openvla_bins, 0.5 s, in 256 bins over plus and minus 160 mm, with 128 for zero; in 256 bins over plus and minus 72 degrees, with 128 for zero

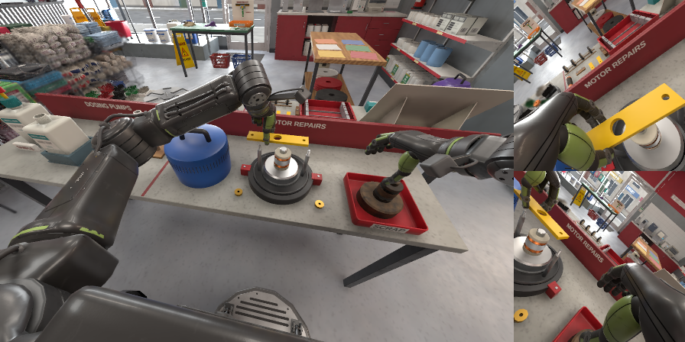R 308 -15 430, -5 46 89, -16 -88 45, 72, tips 15 3 124, 21 90 125, 4 90 125, -13 91 121, -27 91 109. L 36 -112 547, 6 68 73, -19 72 -66, 34, tips 15 -21 124, 24 -70 126, 7 -70 125, -10 -43 56, -22 -42 51. Base. Camera 521, 0 -67 -74

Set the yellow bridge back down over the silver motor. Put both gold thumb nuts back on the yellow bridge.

128 128 128 128 128 128 191 128 128 128 128 128 128 128 128 128 128 128 128 128 128 128 147 136 132 128 128 128 51 128 128 128 128 128 128 128 128 128 128 128 128 128 128 128 128 128 128
